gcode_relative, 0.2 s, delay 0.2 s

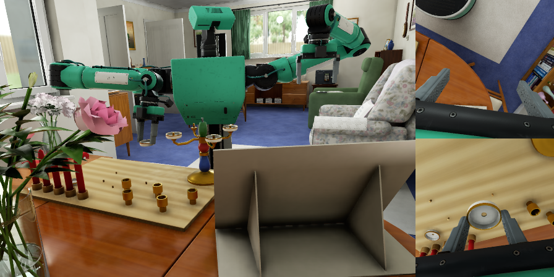R 448 -200 162, 22 -11 -97, 46 89 1, 52. L 352 406 344, 0 0 -100, 0 100 0, 110. Base. Camera 1427 134 427, -96 -11 -26, -10 99 -5

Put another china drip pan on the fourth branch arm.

T1 G91 G1 X-16.9 Y36.0 Z21.0 A0.1 B0.4 C-1.8 S40.4
T2 G91 G1 X0.0 Y0.5 Z-0.2
